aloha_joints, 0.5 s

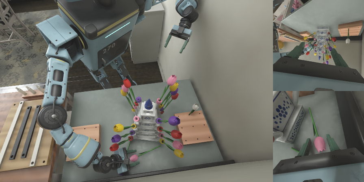R joints 95 49 -117 60 -8 37 -105, 589 -345 17, 37 63 -68, 86 -51 -1, 52. L joints 103 88 -84 131 129 -47 -56, 372 228 307, 14 -81 -57, 99 17 1, 90. Torso joints 434. Base. Camera 666 -377 853, -39 36 -85, 72 69 -3
[1.800, 1.532, -1.462, 2.283, 2.255, -0.818, -0.977, 0.82, 1.654, 0.857, -2.039, 1.041, -0.146, 0.642, -1.837, 0.48, 0.434, 0.000, 0.000, 0.000]

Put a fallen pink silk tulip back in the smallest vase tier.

[1.800, 1.532, -1.462, 2.283, 2.255, -0.818, -0.977, 0.82, 1.654, 0.858, -2.038, 1.041, -0.145, 0.642, -1.837, 0.23, 0.434, 0.000, 0.000, 0.000]
